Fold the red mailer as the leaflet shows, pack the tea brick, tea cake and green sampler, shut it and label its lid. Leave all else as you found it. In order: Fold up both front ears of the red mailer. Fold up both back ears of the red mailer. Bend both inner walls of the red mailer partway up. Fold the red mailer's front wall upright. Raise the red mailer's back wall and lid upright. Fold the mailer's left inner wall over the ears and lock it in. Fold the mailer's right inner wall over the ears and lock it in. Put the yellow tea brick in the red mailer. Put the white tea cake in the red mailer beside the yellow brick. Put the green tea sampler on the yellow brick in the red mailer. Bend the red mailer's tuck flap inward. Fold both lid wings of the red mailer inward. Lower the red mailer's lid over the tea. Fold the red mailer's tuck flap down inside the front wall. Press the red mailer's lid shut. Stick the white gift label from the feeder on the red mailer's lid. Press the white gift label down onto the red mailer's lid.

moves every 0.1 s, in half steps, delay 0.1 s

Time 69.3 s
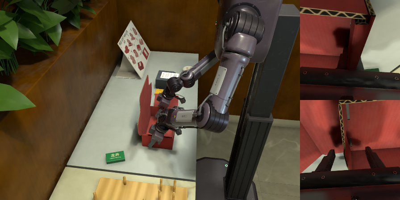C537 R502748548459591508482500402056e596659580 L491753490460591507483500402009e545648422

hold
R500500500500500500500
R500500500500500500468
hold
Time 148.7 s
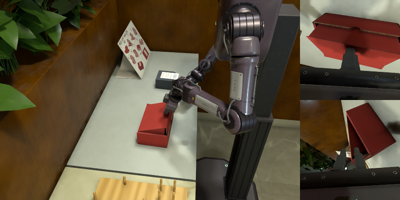C537 R522722554424526440537593495018e613637615 L512724519471592527476520405000e570655427

L507538496
L507536496
L505532497
L503524497
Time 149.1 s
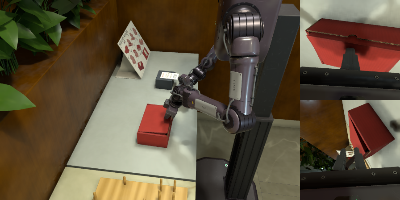C537 R523721555424526440536593495018e613636615 L513733519471592527475520405000e570655428

L504518499
hold
hold
hold
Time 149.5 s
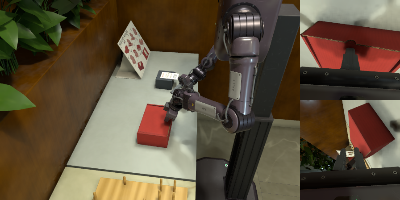C537 R523721555424526440536593495018e613636615 L513735519471592527475520405000e570655428

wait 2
R504498499
hold
R504498499
hold
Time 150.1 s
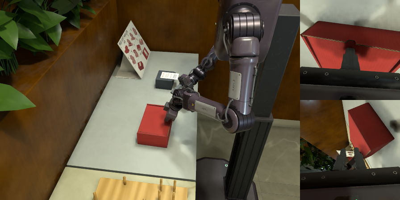C537 R523721555424526440536593495018e614636615 L513735519471592527475520405000e570655428

R502498500
hold
R504502517502504500503 L502492500
R509508553503512497500 L502470500
R515514591507522496506 L501454498500500500510
